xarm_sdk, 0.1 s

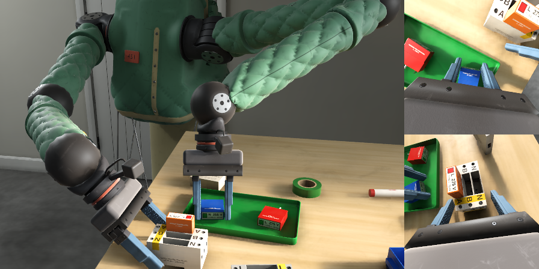R 890 462 19, -13 69 -71, 98 19 0, 84. L 762 503 23, 33 13 -93, 37 -93 0, 46. Camera 1417 758 449, -86 -36 -35, -39 92 0
right.set_servo_cartesian([889.6, 462.3, 19.5, -179.9, -45.0, 100.7])
right.set_gripper_position(649)
left.set_servo_cartesian([762.2, 502.9, 22.5, -179.9, -20.9, 21.6])
left.set_gripper_position(355)

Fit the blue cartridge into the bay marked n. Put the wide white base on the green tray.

right.set_servo_cartesian([889.5, 463.2, 20.1, -179.9, -45.0, 100.7])
right.set_gripper_position(340)
left.set_servo_cartesian([761.9, 502.1, 22.6, -179.9, -21.0, 21.6])
left.set_gripper_position(93)
